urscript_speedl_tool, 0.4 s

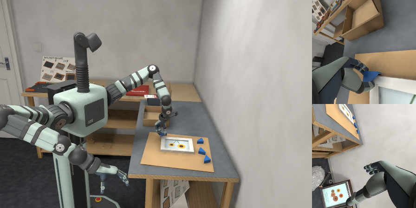R -136 672 734, 28 94 -22, 91 -18 38, 81, tips 13 -10 103, 18 89 104, 3 90 105, -11 90 102. L 82 782 1380, 21 95 -23, 65 -31 -69, 29, tips 13 -18 104, 20 -59 106, 5 -59 105, -9 -34 52. Base. Camera 831, 2 38 92, 100 -5 0

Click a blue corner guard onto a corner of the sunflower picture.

speedl(in_tool([0.000, 0.000, 0.000, 0.00, 0.00, 0.00]), a=5) # right
rq_move(0) # right
set_thumb([0.000, 0.000, 0.000]) # right
set_index([0.000, 0.000, 0.000]) # right
set_middle([0.000, 0.000, 0.000]) # right
set_ring([0.000, 0.000, 0.000]) # right
speedl(in_tool([0.002, -0.013, 0.037, 0.00, 0.00, 0.00]), a=5) # left
rq_move(211) # left
set_thumb([0.000, 0.000, 0.000]) # left
set_index([0.000, 0.000, 0.000]) # left
set_middle([0.000, 0.000, 0.000]) # left
set_ring([0.000, 0.000, 0.000]) # left
set_base([0.000, 0.000, 0.000])
